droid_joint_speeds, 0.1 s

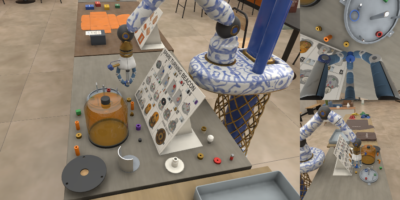R joints -8 43 -10 98 11 40 83, 549 5 105, 0 0 -100, -1 -100 0, 18, tips 0 -16 146, 16 9 146, -15 9 146. Torso joints 582. Base. Camera 676 960 722, -20 -77 -60, -97 23 4

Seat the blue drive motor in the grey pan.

[0.02, -0.02, 0.01, 0.03, 0.01, -0.01, -0.02, 0.97, 0.000, 0.000, 0.000, 0.000, 0.000, 0.000, 0.000, 0.000, 0.000, 0.000, 0.120, 0.190, 0.00]
